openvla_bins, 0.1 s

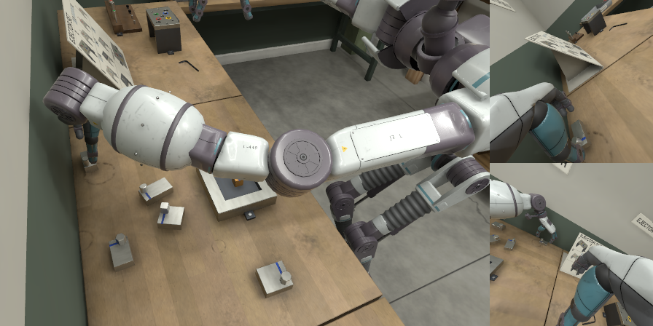R -61 -409 890, -7 69 72, -98 9 -18, 119, tips 21 -14 152, 30 130 154, 6 130 155. L -408 -50 845, -20 72 67, 48 66 -57, 78, tips 22 -9 154, 34 -107 155, 9 -108 155. Base. Camera 1559, 7 -69 -72

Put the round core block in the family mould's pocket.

128 128 128 128 128 128 255 128 128 128 128 128 128 128 128 128 128 128 128 128 128 129 168 128 128 128 128 128 128 128 128 128 128 128 128
